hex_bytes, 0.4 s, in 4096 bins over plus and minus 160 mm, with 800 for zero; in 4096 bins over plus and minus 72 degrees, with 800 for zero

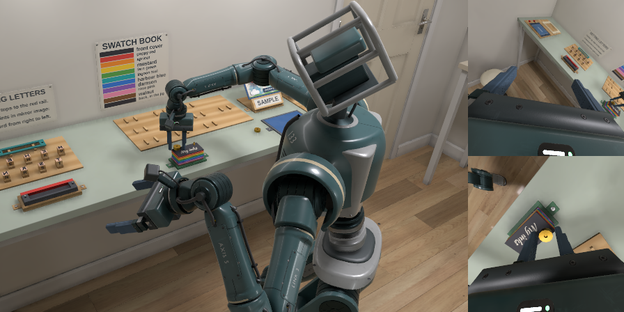R -139 872 1386, 1 100 0, -100 1 -7, 35. L -176 619 746, -82 48 32, 26 -17 95, 110. Base. Camera 934, 4 54 84, 100 -7 0

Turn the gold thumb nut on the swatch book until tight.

8017FD8018048012E0AD6800800800800800800000800800800
